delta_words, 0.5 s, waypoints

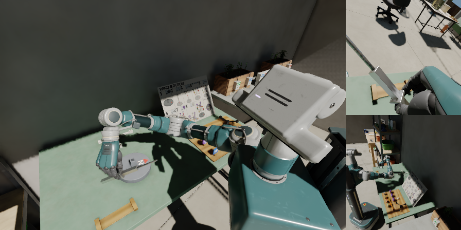R -200 545 394, 13 99 -1, -9 0 -100, 1, tips 16 37 124, 17 60 125, 6 45 62, -10 43 56, -22 42 51. Base. Camera 683, 1 56 83, 100 -2 0

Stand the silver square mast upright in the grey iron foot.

R right 4 up 25 away 53 tipnear 7 cw 25 tipright 23 close 1t503517494i502484494m500500501r500500500l500500500 B500500500
